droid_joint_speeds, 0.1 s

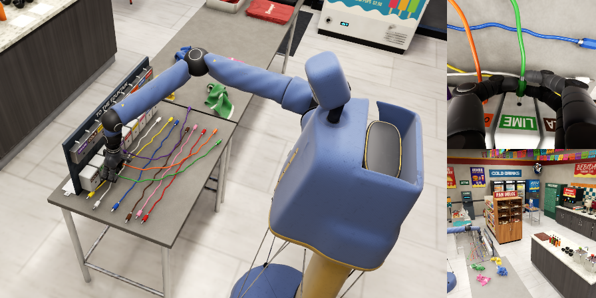R joints 92 12 -115 72 -65 5 61, 914 -16 53, 8 0 -100, 0 100 0, 8, tips 0 -16 158, 15 13 159, -15 16 160. Torso joints 762. Base. Camera 150 1082 1547, 16 -69 -71, -95 -30 8

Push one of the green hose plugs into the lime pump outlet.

[0.00, 0.00, 0.00, 0.00, 0.00, 0.00, 0.00, 1.00, 0.000, 0.000, 0.000, 0.000, 0.000, 0.000, 0.000, 0.000, 0.000, 0.000, 0.000, 0.000, 0.00]
